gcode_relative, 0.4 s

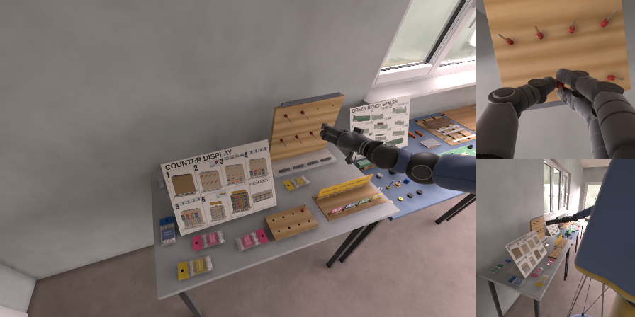R 809 -438 1060, 93 23 -30, -17 96 23, 0, tips 0 -10 177, 15 10 177, -15 13 179. Base. Camera 135 -16 1595, 71 -5 -70, -8 -100 -1

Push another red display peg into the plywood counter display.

G91 G1 X62.4 Y-3.9 Z17.6 A0.6 B-14.1 C0.5 S0.0
M100 (base) -0.1 -0.1 0.0
